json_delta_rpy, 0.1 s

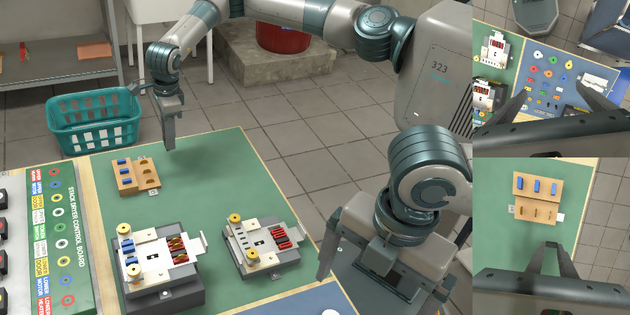R 462 -594 60, 1 1 -100, -43 -90 -1, 31. L 682 92 294, 0 0 -100, 0 100 0, 128. Base. Camera 1069 154 845, -58 -48 -66, -67 74 5

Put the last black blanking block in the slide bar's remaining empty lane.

{"right": {"position": {"x": 0.3, "y": 26.2, "z": -0.4}, "rotation": {"roll": 0.7, "pitch": -0.5, "yaw": 6.1}, "grip": 0.16}}
